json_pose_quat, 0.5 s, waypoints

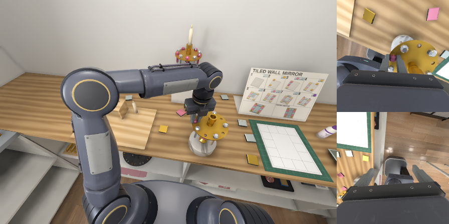R 117 -485 1192, 0 0 -100, -98 -21 0, 110. L 396 -63 1065, 0 0 -100, 34 -94 0, 19. Base. Head 8 49. Camera 48 9 1504, 65 9 -75, 14 -99 0
{"right": {"position": [0.117, -0.485, 1.192], "rotation": [0.001, 0.778, -0.628, -0.001], "gripper": 0.110}, "left": {"position": [0.396, -0.063, 1.065], "rotation": [0.002, -0.985, -0.174, 0.001], "gripper": 0.019}, "base": [0.000, 0.000, 0.000], "head": [0.141, 0.855]}

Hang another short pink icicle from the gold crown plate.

{"right": {"position": [0.117, -0.484, 1.192], "rotation": [0.001, 0.779, -0.627, -0.002]}, "left": {"position": [0.396, -0.061, 1.079], "rotation": [0.001, -0.985, -0.173, 0.001], "gripper": 0.029}, "base": [0.000, 0.000, 0.001]}
